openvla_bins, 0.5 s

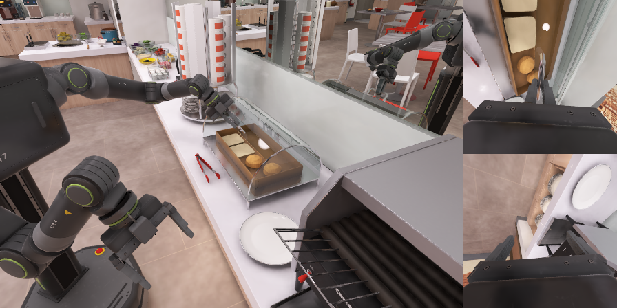R -128 204 513, 49 76 42, 60 -65 48, 110. L 16 -124 1047, 67 65 35, 72 -69 -8, 10. Camera 1454, -1 -83 -55

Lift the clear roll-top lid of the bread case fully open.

129 128 128 128 128 128 255 170 102 133 114 112 150 20
